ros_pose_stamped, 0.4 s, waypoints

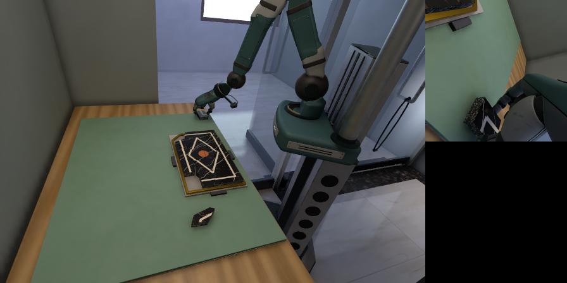R 476 -52 34, 18 -40 -90, 91 42 0, 25, tips 15 18 124, 15 74 125, 6 43 74. Base. Camera 261 866 515, 13 -82 -56, -97 -23 11
pose: {position: {x: 0.4764, y: -0.0519, z: 0.0345}, orientation: {x: 0.525, y: 0.820, z: -0.123, w: 0.191}}
gripper: {position: 0.0252}
thumb: {thumb_x: 0.0152, thumb_y: 0.0185, thumb_z: 0.1244}
index: {index_x: 0.0150, index_y: 0.0739, index_z: 0.1254}
middle: {middle_x: 0.0063, middle_y: 0.0434, middle_z: 0.0739}
base: {forward: 0.0000, left: 0.0000, turn_left: 0.000}

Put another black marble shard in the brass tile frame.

pose: {position: {x: 0.4775, y: -0.0524, z: 0.0338}, orientation: {x: 0.558, y: 0.807, z: -0.109, w: 0.160}}
gripper: {position: 0.0082}
thumb: {thumb_x: 0.0152, thumb_y: 0.0306, thumb_z: 0.1221}
index: {index_x: 0.0164, index_y: 0.0626, index_z: 0.1232}
middle: {middle_x: 0.0063, middle_y: 0.0435, middle_z: 0.0688}
